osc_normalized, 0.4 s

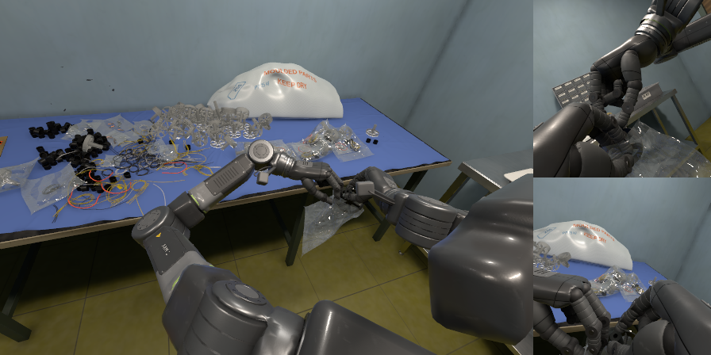R 476 138 233, 30 45 -84, 91 11 39, 2, tips 16 35 124, 16 60 125, 6 45 63, -7 23 86, -22 41 51. L 470 173 189, 1 -68 -73, -27 70 -66, 0, tips 17 -46 122, 22 -56 121, 4 -58 125, -10 -37 59, -21 -38 54. Camera -17 167 633, 70 28 -65, 44 -89 9

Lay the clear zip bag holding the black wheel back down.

[0.003, 0.011, -0.030, 0.194, 0.158, -0.093, 1.00, 0.000, 0.000, 0.000, 0.000, 0.000, 0.000, 0.000, 0.000, 0.000, 0.000, 0.000, 0.000, 0.000, 0.000, 0.000, 0.000, 0.000, 0.000, 0.000, 0.000, 0.000, 1.00, 0.000, 0.000, 0.000, 0.000, 0.000, 0.000, 0.000, 0.000, 0.000, 0.000, 0.000, 0.000, 0.000, 0.000, 0.000]
